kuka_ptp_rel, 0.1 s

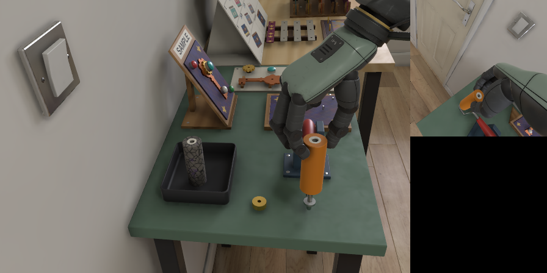R joints 0 6 107 10 -77 -14, 601 57 163, 0 0 -100, 96 27 0, 28, tips 19 33 148, 31 79 149, 8 80 150, -13 52 68. Torso joints 782. Base. Camera 688 538 530, 13 -80 -58, -99 -9 -10

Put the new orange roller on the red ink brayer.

PTP_REL {A1 0.03, A2 -0.21, A3 -1.18, A4 0.09, A5 1.37, A6 -0.27}
GRIP(12.7)
